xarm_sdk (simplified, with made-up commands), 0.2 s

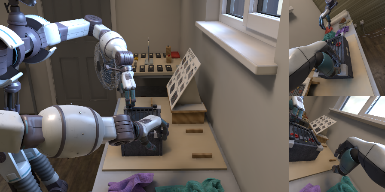R 631 -267 1035, 32 35 -88, 59 66 47, 36, tips 21 29 153, 34 86 155, 9 86 154. L 493 163 1014, 3 -3 -100, -34 94 -4, 15, tips 21 -38 153, 34 -73 155, 9 -74 154. Base. Camera 607 -1193 1588, -2 93 -37, 100 1 -3
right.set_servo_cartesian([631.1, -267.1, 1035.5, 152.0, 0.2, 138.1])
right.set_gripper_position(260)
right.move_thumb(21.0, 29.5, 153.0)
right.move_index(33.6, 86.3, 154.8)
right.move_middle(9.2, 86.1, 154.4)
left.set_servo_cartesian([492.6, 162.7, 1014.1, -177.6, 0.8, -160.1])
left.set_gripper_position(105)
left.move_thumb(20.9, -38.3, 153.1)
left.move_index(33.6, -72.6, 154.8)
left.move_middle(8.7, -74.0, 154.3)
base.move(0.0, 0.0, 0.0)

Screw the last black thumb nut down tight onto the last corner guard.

right.set_servo_cartesian([631.2, -267.0, 1035.6, 152.0, 0.2, 138.1])
right.move_thumb(21.2, 28.8, 153.2)
right.move_index(33.8, 87.1, 154.8)
right.move_middle(9.2, 86.6, 155.1)
left.set_servo_cartesian([492.6, 162.7, 1011.1, -177.6, 0.8, -160.1])
left.set_gripper_position(0)
left.move_thumb(20.7, -46.8, 151.2)
left.move_index(32.8, -69.3, 153.8)
left.move_middle(8.6, -69.6, 152.5)
base.move(-0.2, 0.0, 0.0)
